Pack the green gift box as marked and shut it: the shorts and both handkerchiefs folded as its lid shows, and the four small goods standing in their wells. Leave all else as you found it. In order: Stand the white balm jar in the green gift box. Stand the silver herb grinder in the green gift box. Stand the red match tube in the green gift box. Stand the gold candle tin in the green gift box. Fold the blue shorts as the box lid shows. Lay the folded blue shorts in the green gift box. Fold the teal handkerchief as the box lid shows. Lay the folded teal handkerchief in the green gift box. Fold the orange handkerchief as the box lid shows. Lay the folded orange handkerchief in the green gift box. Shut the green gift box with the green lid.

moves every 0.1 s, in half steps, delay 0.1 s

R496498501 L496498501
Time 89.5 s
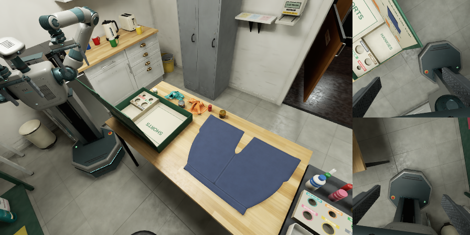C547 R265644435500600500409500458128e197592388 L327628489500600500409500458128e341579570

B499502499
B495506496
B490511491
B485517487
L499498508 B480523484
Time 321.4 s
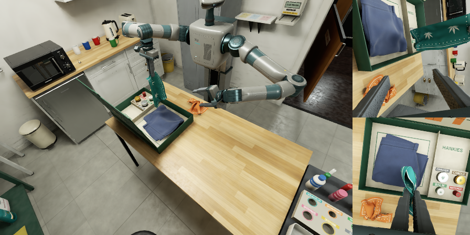C547 R446652483494600494425499566007e408602560 L516678449435550557463413533090e642652431

R472498504
R444498506
R423498509
R419500510
R419498507
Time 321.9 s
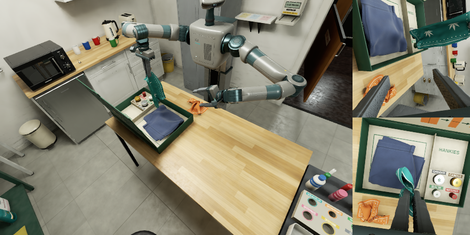C547 R436652484494600494425500566007e406604564 L516678449435550557463413533090e642652431

R421498506
R421498506
R422500507
R421498508
R421498508
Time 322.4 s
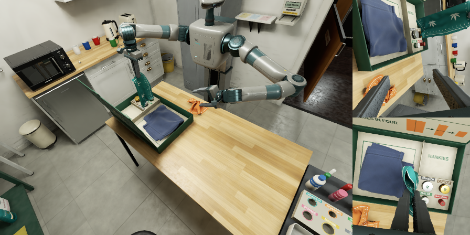C547 R418652484494600494425500566007e403607569 L516678449435550557463413533090e642652431

R419498507
R421500508
R426502512500498500500
R429504517
R432506517500500500500e496504511
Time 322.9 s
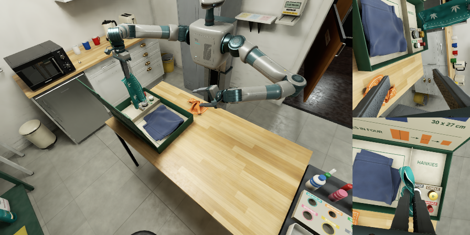C547 R400652486495600494425500566007e401609572 L516678449435550557463413533090e642652431

R433506519
R433506519
R435506520500500500500
R435508520
R435506520
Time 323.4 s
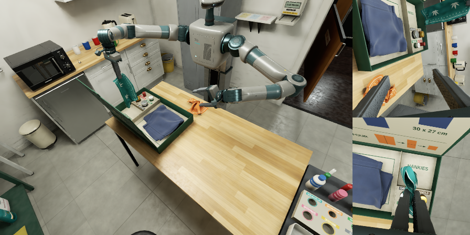C547 R385654489495600494425500566007e400610575 L516678449435550557463413533090e642652431

R433506519
R436508519500500500500
R451516518
R466524519
R478530517501500502500
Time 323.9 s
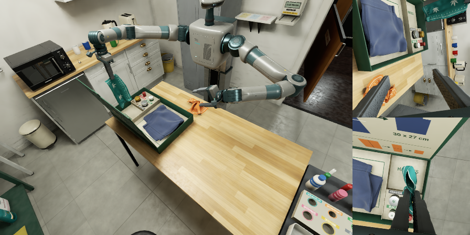C547 R372656492496600494425501566007e400612575 L516678449435550557463413533090e642652431

R481532517
R482532516
R481532517502500499500
R481532517
R482534516
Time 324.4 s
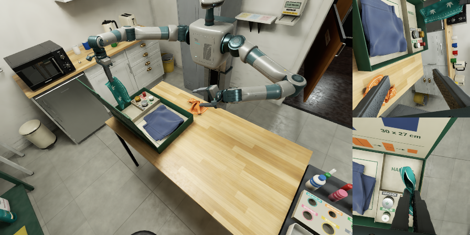C547 R367664496496600495425500566007e398616577 L516678449435550557463413533090e642652431

R484530515
R485528514
R488526514
R490526513
R490526513
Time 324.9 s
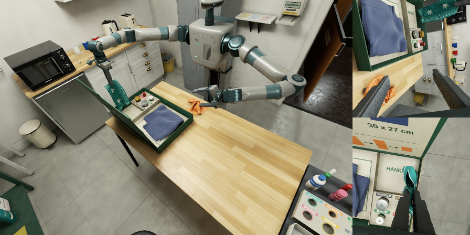C547 R363671499496600496425500566007e397620580 L516678449435550557463413533090e642652431

R490524513
R490526513
R490524513
R493516511
hold
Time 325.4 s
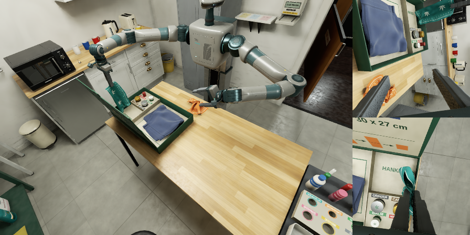C547 R361678501496600496425500566007e396623582 L516678449435550557463413533090e642652431

hold
hold
hold
hold
R501498502
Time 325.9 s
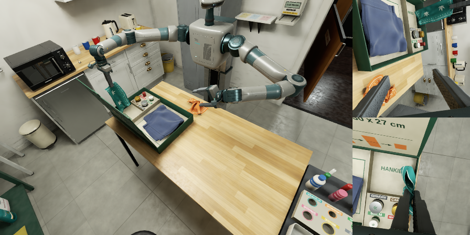C547 R360678501496600496425500566007e396623582 L516678449435550557463413533090e642652431

R502498499
hold
hold
hold
hold
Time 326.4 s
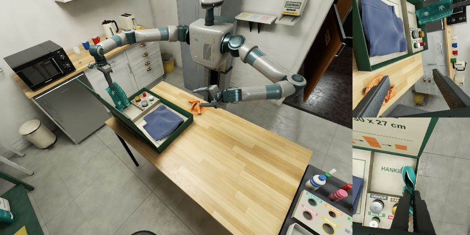C547 R360678501496600496425500566007e396623582 L516678449435550557463413533090e642652431

hold
hold
hold
hold
hold
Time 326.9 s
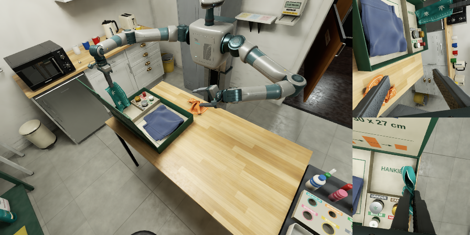C547 R360678501496600496425500566007e396623582 L516678449435550557463413533090e642652431

R506506498503500500500
R511514491
R515520486506500501500
R515520483505502504500
R518520484505502504500
R521518484505500504500
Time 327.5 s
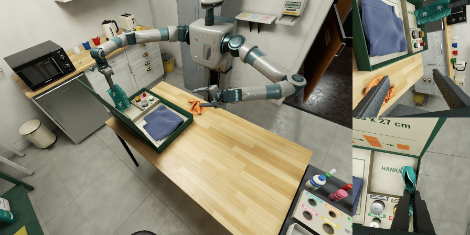C547 R362681498495600499425497566007e397624578 L516678449435550557463413533090e642652431

R522518483
R522518483504500502500
R521518481504500502500
R521516481505500504500
R522516483504500505500
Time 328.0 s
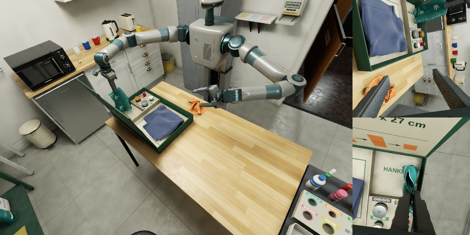C547 R367686494493600503425493566007e398626573 L516678449435550557463413533090e642652431

R524518482504500505500
R522520483504500502500
R521522484504500502500
R521524484504500502500
R521524484502500503500
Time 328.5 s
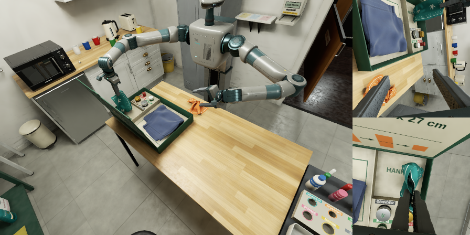C547 R372691489490599507425488566007e400628567 L516678449435550557463413533090e642652431

R521522484502500503500
R522522486502500503500
R522524486504500502500
R522524486504500502500
R521524484
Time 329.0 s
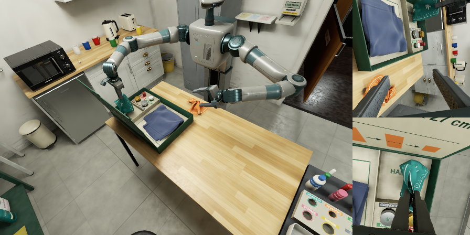C547 R376696485488599509426485565007e401630563 L516678449435550557463413533090e642652431

R519522485502500503500
R513514490
hold
hold
hold
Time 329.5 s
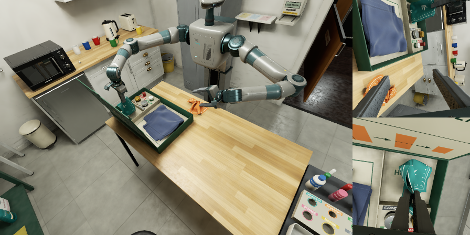C547 R380700482487598511426482565007e403632559 L516678449435550557463413533090e642652431

hold
hold
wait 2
R509506498
R517514492501500502500
R523520487
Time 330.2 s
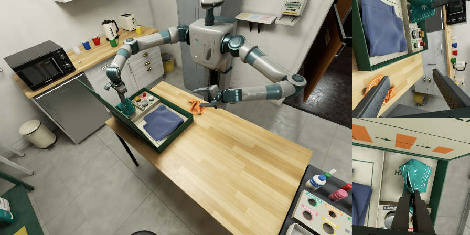C547 R380701482487598511426483565007e403632559 L516678449435550557463413533090e642652431

R522520486501500502500
R522520486501500502500
R522520486501500502500
R523520487502500503500
R521520488
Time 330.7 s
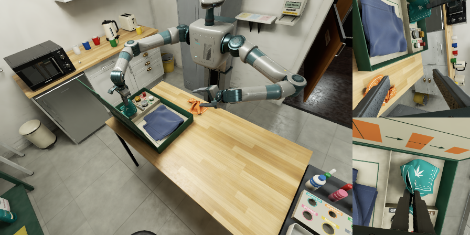C547 R385706478485598513426481565007e405634554 L516678449435550557463413533090e642652431

R523520487
R522520486
R520520487
R521518488
R521518488
